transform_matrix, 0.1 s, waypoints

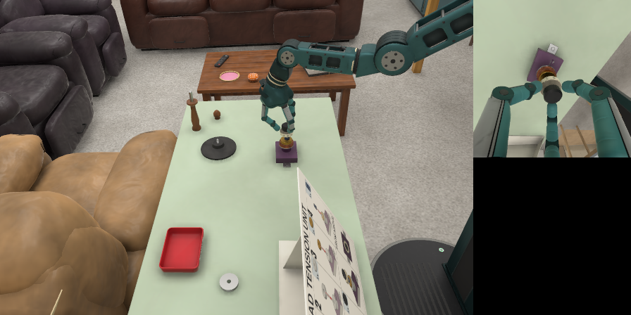R 589 -173 120, -25 3 -97, -96 11 25, 38, tips 0 -27 153, 23 14 152, -23 13 152. Base. Camera 672 824 844, 6 -76 -65, -100 -2 -7
matrix: -0.115 -0.963 -0.245 0.589 -0.993 0.112 0.028 -0.173 0.000 0.247 -0.969 0.120; gripper: 0.038; thumb: 0.000 -0.027 0.153; index: 0.023 0.014 0.152; middle: -0.023 0.013 0.152
base: 0.000 0.000 0.000

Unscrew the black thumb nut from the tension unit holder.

matrix: -0.081 -0.966 -0.246 0.589 -0.997 0.079 0.020 -0.173 0.000 0.247 -0.969 0.119; gripper: 0.028; thumb: 0.000 -0.021 0.153; index: 0.019 0.012 0.152; middle: -0.019 0.010 0.153
